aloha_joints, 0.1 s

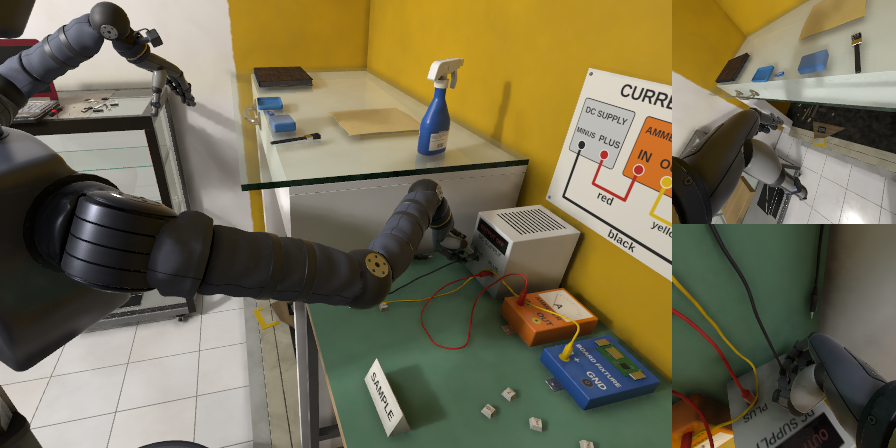R joints 56 42 -42 55 30 -69 -68, 669 -558 47, 13 -87 -48, 53 47 -71, 3, tips 18 31 106, 19 55 108, 7 43 74, -10 40 66, -21 39 59. L joints 100 49 -68 108 74 -97 55, 538 206 338, 0 0 -100, -100 0 0, 96, tips 15 12 123, 21 -106 124, 4 -106 125, -13 -107 122, -28 -104 102. Torso joints 703. Camera -150 -615 599, 76 39 -52, 47 -88 2
[1.751, 0.853, -1.180, 1.879, 1.292, -1.687, 0.951, 1.00, 0.015, 0.012, 0.123, 0.021, -0.106, 0.124, 0.004, -0.106, 0.125, -0.013, -0.107, 0.122, -0.028, -0.104, 0.102, 0.982, 0.729, -0.738, 0.964, 0.520, -1.207, -1.181, 0.03, 0.018, 0.031, 0.106, 0.019, 0.055, 0.108, 0.007, 0.043, 0.074, -0.010, 0.040, 0.066, -0.021, 0.039, 0.059, 0.703]

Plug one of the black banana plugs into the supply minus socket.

[1.750, 0.853, -1.180, 1.879, 1.292, -1.687, 0.951, 1.00, 0.015, 0.012, 0.123, 0.021, -0.106, 0.124, 0.004, -0.106, 0.125, -0.013, -0.107, 0.122, -0.028, -0.104, 0.102, 0.982, 0.729, -0.738, 0.963, 0.520, -1.207, -1.181, 0.00, 0.020, 0.050, 0.096, 0.022, 0.041, 0.097, 0.007, 0.043, 0.071, -0.010, 0.040, 0.064, -0.021, 0.039, 0.056, 0.703]
